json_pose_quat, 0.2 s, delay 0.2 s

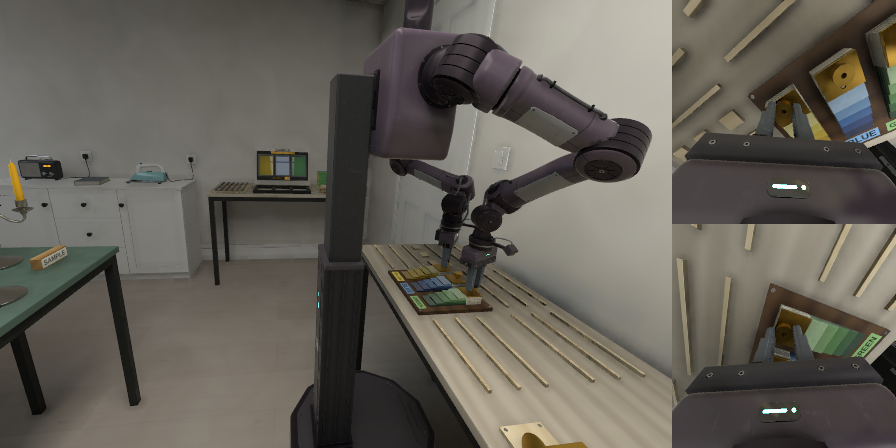R 287 -76 61, 0 0 -100, -90 -43 0, 25. L 286 93 61, 0 0 -100, -64 -77 0, 23. Base. Camera -266 -824 478, 16 95 -28, 99 -15 4
{"right": {"position": [0.287, -0.076, 0.061], "rotation": [0.000, -0.845, 0.535, 0.000], "gripper": 0.025}, "left": {"position": [0.286, 0.093, 0.061], "rotation": [0.001, 0.941, -0.340, 0.002], "gripper": 0.023}, "base": [0.000, 0.000, 0.000]}

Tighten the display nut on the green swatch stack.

{"right": {"rotation": [-0.001, -0.504, 0.864, 0.000], "gripper": 0.013}, "left": {"position": [0.287, 0.094, 0.060], "rotation": [0.001, 0.680, -0.734, 0.002], "gripper": 0.013}}
